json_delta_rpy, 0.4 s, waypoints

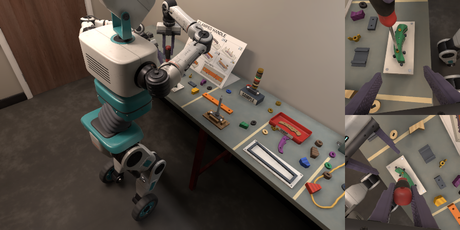R 425 85 207, 0 0 -100, 68 -73 0, 33. L 412 161 70, 6 -57 -82, -99 -10 0, 90. Base. Camera -446 -780 889, 53 49 -70, 71 -71 5

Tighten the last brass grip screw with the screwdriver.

{"right": {"position": {"x": 0.0, "y": 0.0, "z": -6.0}, "rotation": {"roll": 0.0, "pitch": 0.0, "yaw": -8.6}, "grip": 0.00}}
